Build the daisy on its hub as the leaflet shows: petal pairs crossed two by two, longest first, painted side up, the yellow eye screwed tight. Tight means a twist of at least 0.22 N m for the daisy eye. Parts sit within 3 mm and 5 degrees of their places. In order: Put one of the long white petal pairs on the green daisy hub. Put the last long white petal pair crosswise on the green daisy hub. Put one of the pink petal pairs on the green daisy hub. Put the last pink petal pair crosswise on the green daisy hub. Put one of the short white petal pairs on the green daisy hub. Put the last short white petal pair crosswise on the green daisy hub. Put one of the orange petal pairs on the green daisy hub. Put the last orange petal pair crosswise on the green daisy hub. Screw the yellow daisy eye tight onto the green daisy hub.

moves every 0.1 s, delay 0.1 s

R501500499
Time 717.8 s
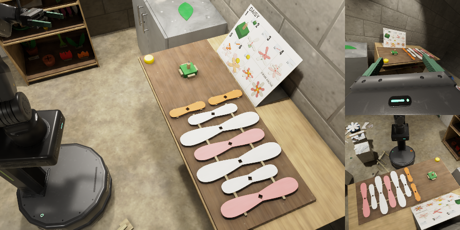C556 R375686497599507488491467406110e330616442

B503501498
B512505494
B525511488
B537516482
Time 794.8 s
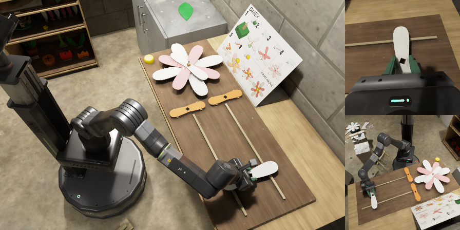C556 R580753349565571527537501407034e463691374

R489481540500497500500
R487482545500497500500
R485483549500497500500
R484485551500497500500
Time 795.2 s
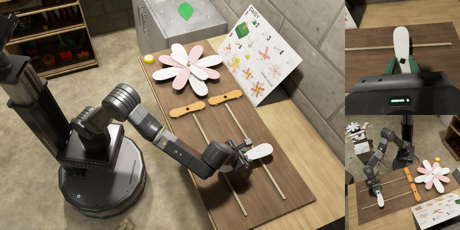C556 R575745366565571529540500408034e457682383

R483487552500497500500
R482488553500497500500
R481488553500496501500
R481489552500496500500
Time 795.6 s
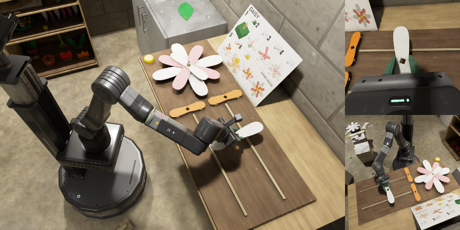C556 R568740389563571531544500410034e449673395

R480491551500497500500
R479492551500497500500
R479493551500496500500
R479493551500496500500
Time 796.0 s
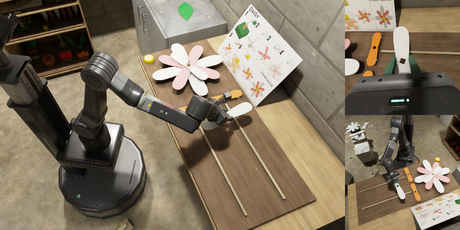C556 R560736411562571534548500412034e439668405

R478494551500496500500
R477494551500496500500
R477495551501496500500
R477496551501496500500
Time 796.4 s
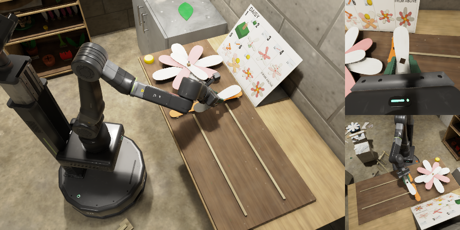C556 R551734433560571537553500415034e431664412

R477497551500495500500
R476497550500495500500
R475498550501495500500
R475499550501495500500
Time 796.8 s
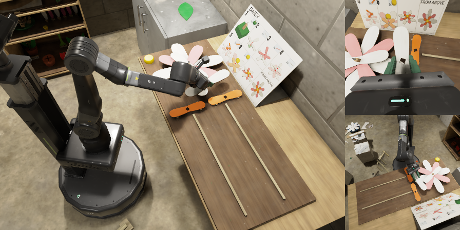C556 R541733454557571541558500419034e423662417

R476501550500495500500
R476502550500494500500
R475503549501494500500
R476504545501495500500
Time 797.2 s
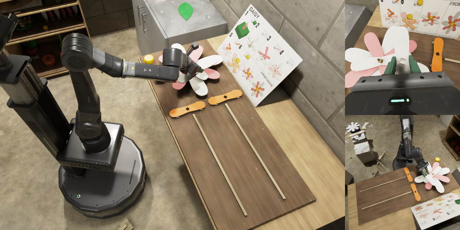C556 R531734476554571545564500423034e419661421

R479506540501496500500
R484509533500496500500
R488511525500497501500
R493507514
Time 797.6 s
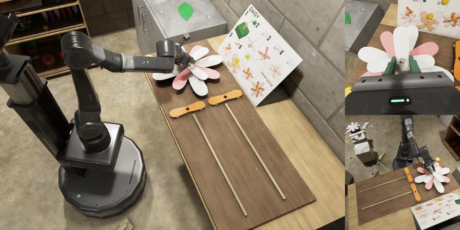C556 R523737492552571548569500427034e418662423

R497502504500499500500
R499499499
hold
hold
hold
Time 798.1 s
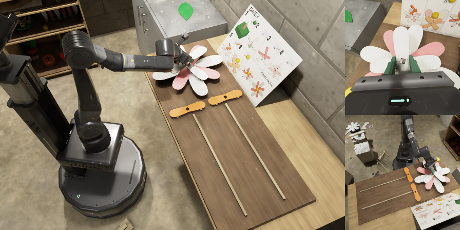C556 R522739495551571549569500428034e419662424

R500500498
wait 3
R500500499
R500501498
R500503498
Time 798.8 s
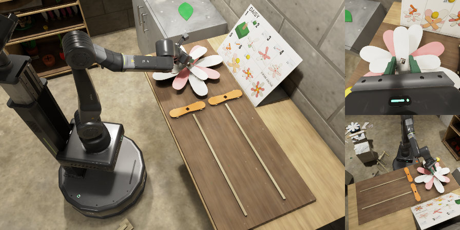C556 R522739494551571549569500428034e419662424

R500504499
R500504499
R500504500
R499505500
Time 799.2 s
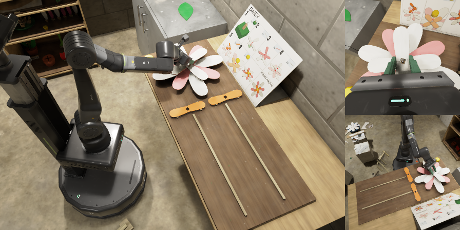C556 R523741494551571549569500428034e420662424

R499505500
R499504499
R500504499
R500504499
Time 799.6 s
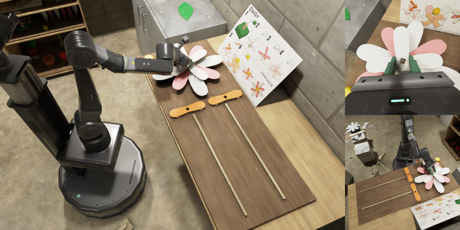C556 R523743494551571549569500428034e421662425

R499505500
R499504500
R499504499
R499505499
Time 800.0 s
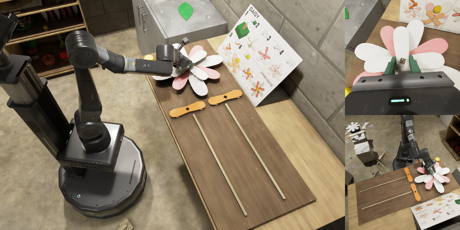C556 R523745494551571549569500428034e422662425

R499505499
R500504500500500500514
hold
hold
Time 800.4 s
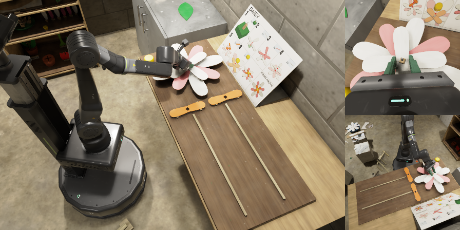C556 R523747494551571549569500428034e423662426

R499499499
hold
hold
hold
R498495498500500500504
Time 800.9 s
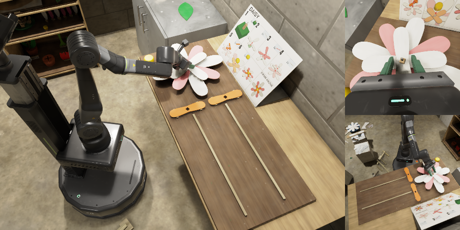C556 R523747494551571549569500428048e423662426

R495488495
R491480491
R489475487
R495478482500502500500
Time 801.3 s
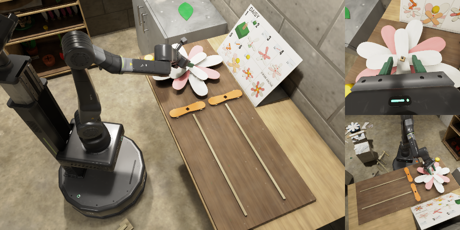C556 R520741491551571549569500428052e419662424

R504485477500505500500
R514492473500507500500
R521497471500508500500
R528502469500509499500
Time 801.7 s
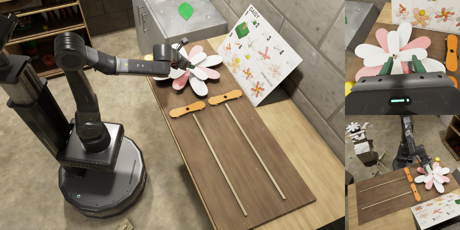C556 R523736481554571545564500423052e413661421

R532506468500510499500
R535510466500510499500
R537512466500510499500
R539514466500510499500
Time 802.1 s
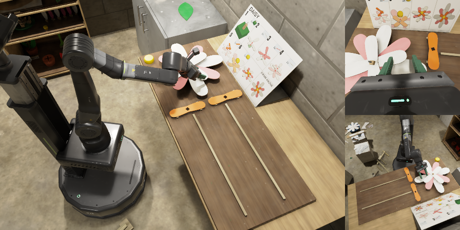C556 R537739467561570537552500415052e420662421

R539516468500509500500
R539517470500508500500
R537517473500507500500
R532515478500506500500
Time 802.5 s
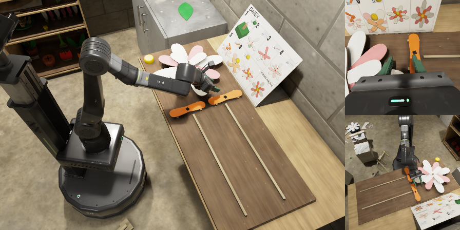C556 R554746454565570530541500409052e434665420

R526513483500505500500
R515507490
hold
hold
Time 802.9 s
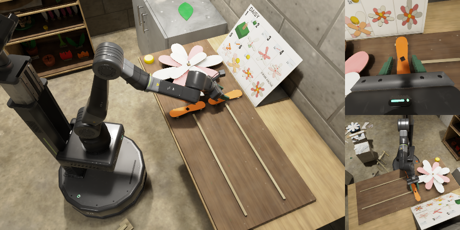C556 R564751448566570526536501407052e444669418

hold
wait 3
R498499500
hold
hold
